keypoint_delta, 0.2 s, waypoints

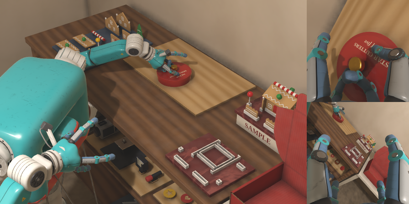R -193 880 1024, 58 28 76, 78 5 -62, 126, tips 0 -73 123, 72 0 123, 0 72 123, -72 0 123. L 51 1146 1813, 73 66 18, 26 -2 -97, 58, tips 0 43 123, 73 0 123, 0 -28 123, 17 0 79. Camera 1204, -2 59 81, 100 3 0

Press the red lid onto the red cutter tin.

R500500500 L500500500503500487497501512t500502500m500488501r500500500
